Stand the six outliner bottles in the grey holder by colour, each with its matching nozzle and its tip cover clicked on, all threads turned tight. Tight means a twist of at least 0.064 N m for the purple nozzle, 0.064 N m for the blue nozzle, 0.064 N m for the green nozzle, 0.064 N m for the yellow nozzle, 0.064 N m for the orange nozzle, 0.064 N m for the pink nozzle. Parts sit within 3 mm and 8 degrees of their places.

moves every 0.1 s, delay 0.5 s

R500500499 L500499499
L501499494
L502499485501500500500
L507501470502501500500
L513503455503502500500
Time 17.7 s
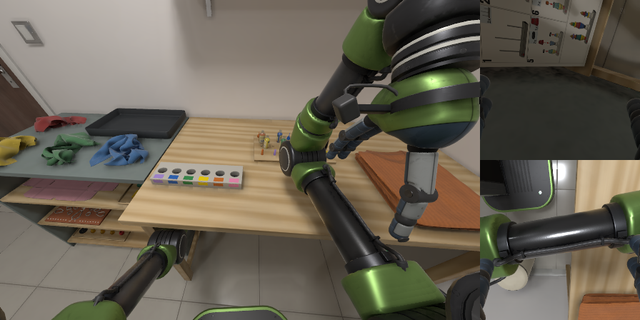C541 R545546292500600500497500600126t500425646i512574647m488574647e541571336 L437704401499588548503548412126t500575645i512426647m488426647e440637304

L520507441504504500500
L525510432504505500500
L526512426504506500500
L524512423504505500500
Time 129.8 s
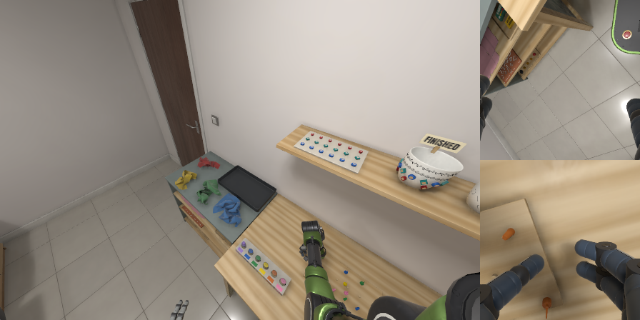C540 R599744329494600504430493571030t500476645i512523647m488523646e560660263 L444708262503588548495548412126t500575645i512426647m488426647e437628167

R566509483500479498500
R549509487500486498500
R530506492500492498500
R515503496
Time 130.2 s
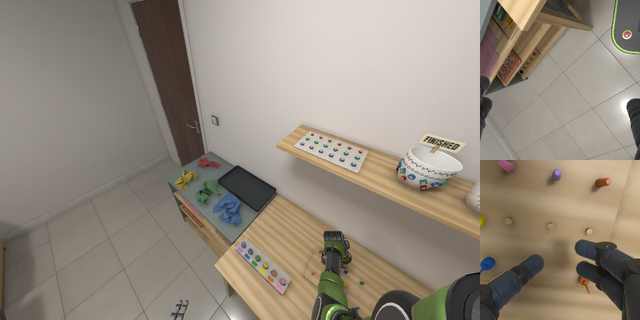C540 R626747323494600502408494538030t500476645i512523647m488523646e566659263 L444708262503588548495548412126t500575645i512426647m488426647e437628167

hold
hold
hold
hold
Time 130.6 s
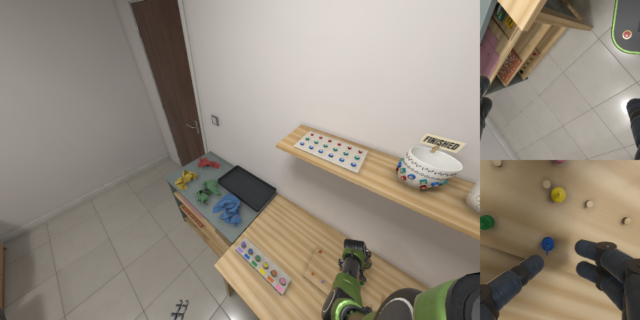C540 R643749318494600501402494521030t500476645i512523647m488523646e573658265 L444708262503588548495548412126t500575645i512426647m488426647e437628167

hold
hold
R498500500
hold
hold
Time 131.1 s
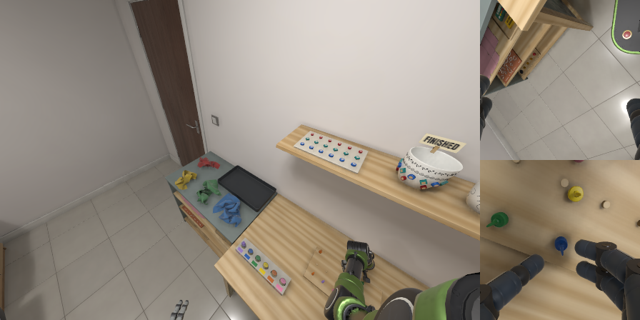C540 R646750318495600501402495519030t500476645i512523647m488523646e575657266 L444708262503588548495548412126t500575645i512426647m488426647e437628167

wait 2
R499506500t500505500i500495500m500495500
R499514500
R499520500t500501500i500498500m500499500
R499522500t500506498i500495498m500496499
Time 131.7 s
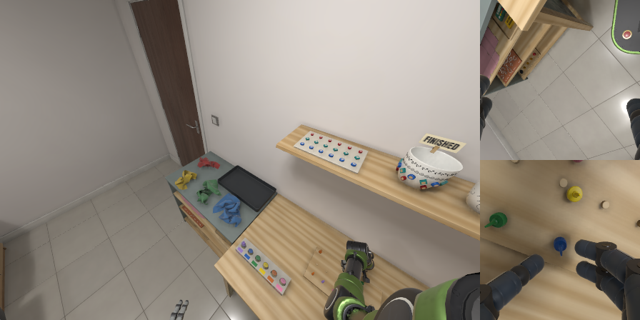C540 R645750318496600501402495519030t500476645i512523647m488523646e575657266 L444708262503588548495548412126t500575645i512426647m488426647e437628167

R499518500t500503499i500497499m500498499
R499515499t500507498i500495498m500495498
R499511499t500508497i500493498m500493498
R500509500t500497501i500502501m500501501
R499506499
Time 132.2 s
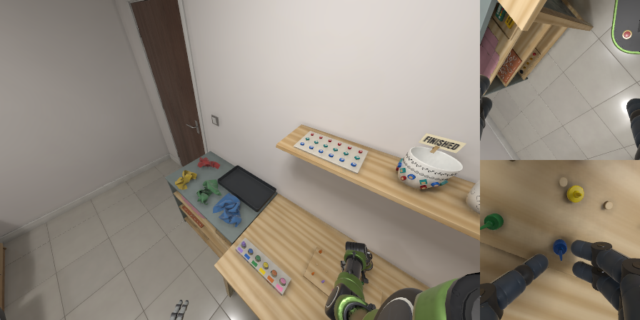C540 R645753318495600501402495519022t500480645i512519647m488519646e576656267 L444708262503588548495548412126t500575645i512426647m488426647e437628168

Rt500492503i500506502
Rt500491504i500505502m500504502
R499504499t500491504i500505502
Rt500490504i500505502m500504502
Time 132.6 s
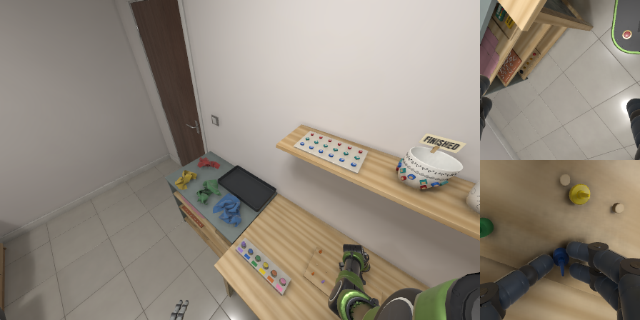C540 R645759318495600501402495519011t500486643i512514645m488515645e579654270 L444708262503588548495548412126t500575645i512426647m488426647e437628167

R499505499500500501500t500489504
Rt500489504i500504501
Rt500488504i500504501m500503501
Rt500497503i500497500m500496500
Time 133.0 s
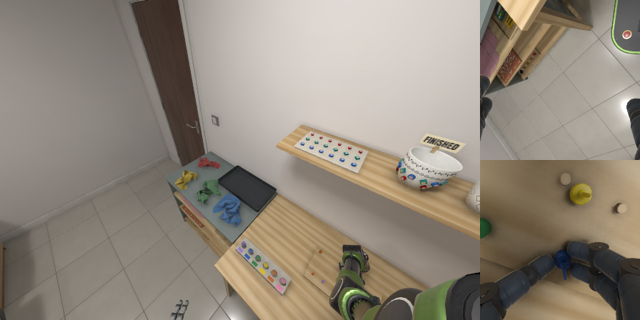C540 R646760318496600501402496519013t500486643i512516646m488516646e581654272 L444708262503588548495548412126t500575645i512426647m488426647e437628168

Rt500501502i500494500m500494500
Rt500503501
R499506499t500504500i500494499m500494499
Rt500503501i500494500m500494500
Rt500498501i500499500m500494500
Rt500501500i500497499m500498499
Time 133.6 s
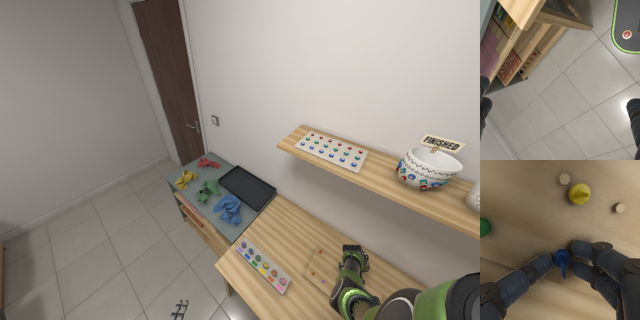C540 R646759319496600501402496519017t500485645i512520647m488518647e581654272 L444709262503588548495548413126t500575645i512426647m488426647e438628168

Rt500504498i500496498m500496498
Rt500507497i500494497m500496497
Rt500506498i500495498
R497504499t500506498
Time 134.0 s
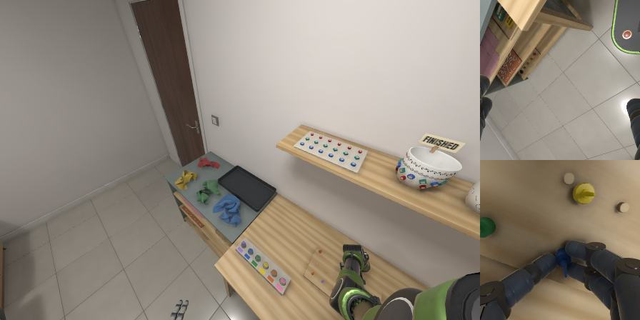C540 R646759319496600501402496519007t500488645i512513647m488511647e581654272 L444708262503588548495548413126t500575645i512426647m488426647e437628168

R496497499
R493490500500499501500i500494498
R478486503500494501500
R460484507500488501500
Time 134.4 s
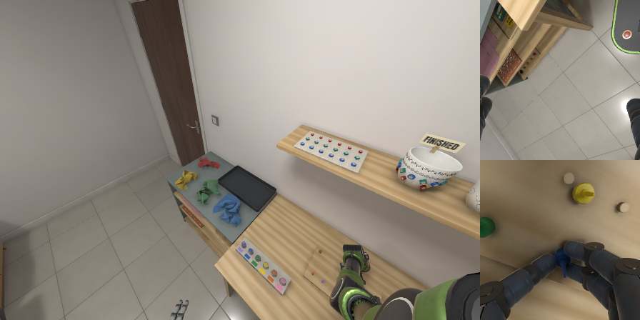C540 R646759319496600501402496519006t500488644i512513647m488510646e581654272 L444708262503588548495548413126t500575645i512426647m488426647e437628168

R437485510500479501500
R421486513500472501500
R411486514500466501500
R408487516501462501500
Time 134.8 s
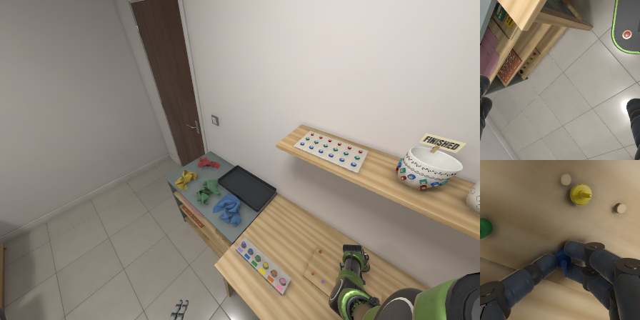C540 R645759318495600501402495519005t500489644i512513647m488510646e579655270 L444708262503588548495548412126t500575645i512426647m488426647e437628167

R407488516501459501500
R407489517501456501500
R406489516500455501500
R406489516500454501500
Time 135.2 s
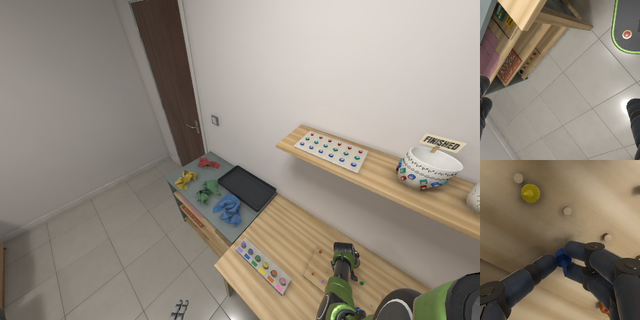C540 R626754322495600499400495496005t500489644i512513647m488510646e562661258 L444708262503588548495548412126t500575645i512426647m488426647e437628167

R406489516500453501500
R405489516500453502500
R405489517501454502500
R405489517500455502500
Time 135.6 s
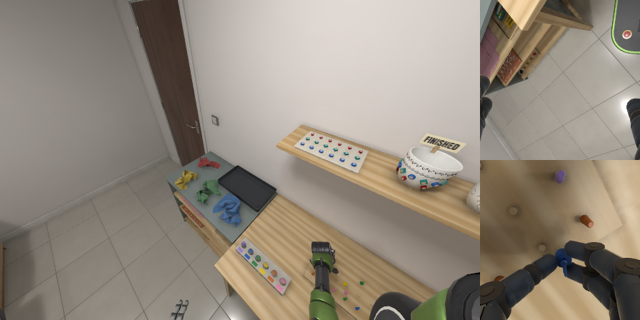C540 R601750327495600497409494459005t500489644i512513647m488510646e555662248 L444708262503588548495548412126t500575645i512426647m488426647e437628168

R406489517500457501500
R406489518500460501500
R409491516500464502500
R415492515500469502500
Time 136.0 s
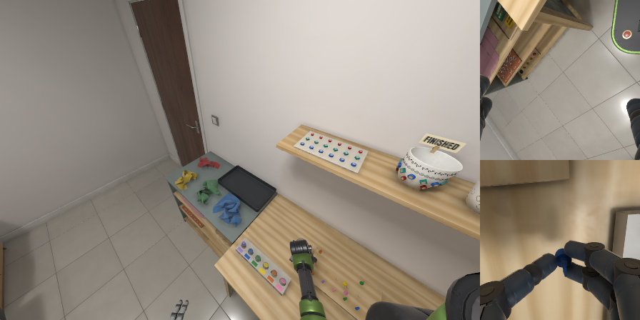C540 R571747332498600494440494420005t500489644i512513647m488510646e552662240 L444708262503588548495548412126t500575645i512426647m488426647e437628168

R429495512500477502500
R446497510500484501500
R467499506
R483500503
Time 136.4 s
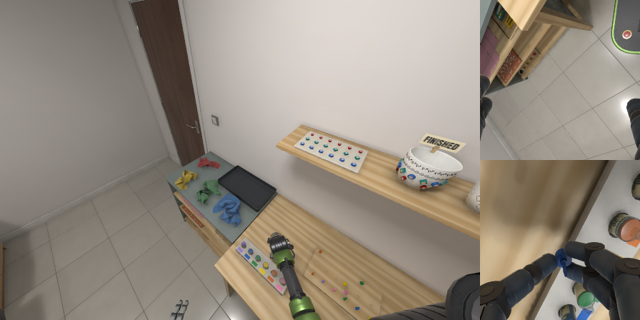C540 R542743338500600493483494402005t500489644i512513647m488510646e553662243 L444708262503588548495548412126t500575645i512426647m488426647e437628168

hold
hold
R500500499500500501500
hold
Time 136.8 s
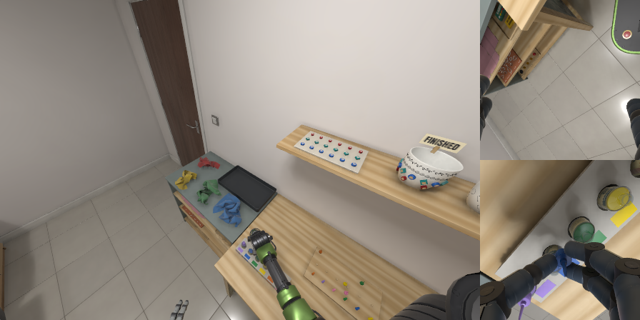C540 R517741342502600494513493401005t500489644i512513647m488510646e550662252 L444708262503588548495548412126t500575645i512426647m488426647e437628167

hold
R500502501502500499500
R499503503503500497500
R499504502m500497500
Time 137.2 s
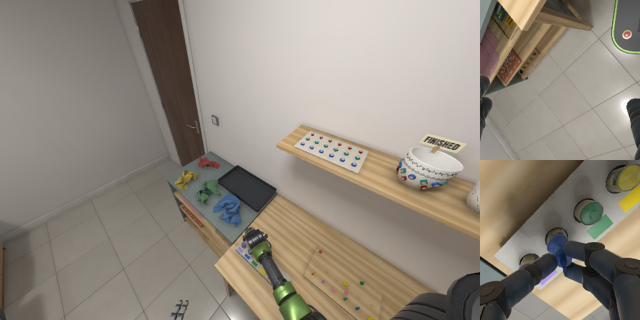C540 R514742343501600494515493401005t500489644i512513647m488510646e549662253 L444708262503588548495548412126t500575645i512426647m488426647e437628167

R499503502
R500503500501500499500
R501503500
R501504500
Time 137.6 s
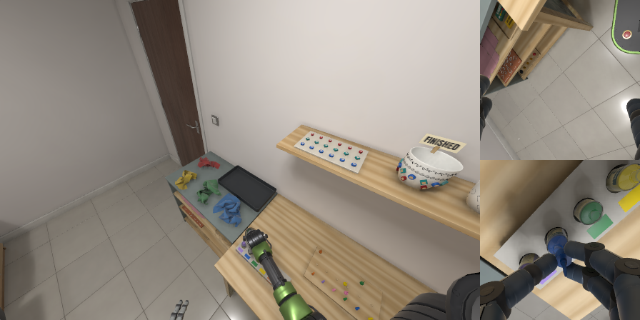C540 R514742343501600494515494401005t500489644i512513647m488510646e549662252 L444708262503588548495548412126t500575645i512426647m488426647e437628167

R501504500
hold
hold
hold
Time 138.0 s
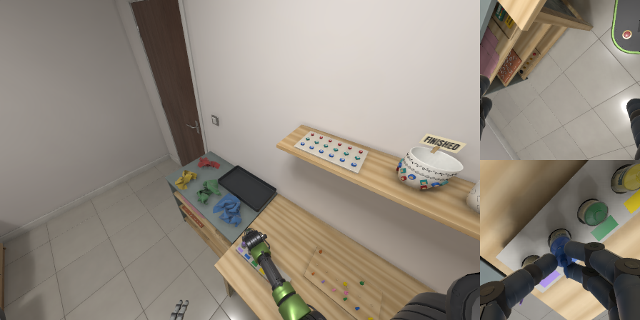C540 R514743344504600496515495401005t500489644i512513647m488510647e549662253 L444708262503588548495548412126t500575645i512426647m488426647e437628167

hold
hold
R500500499
R501500499
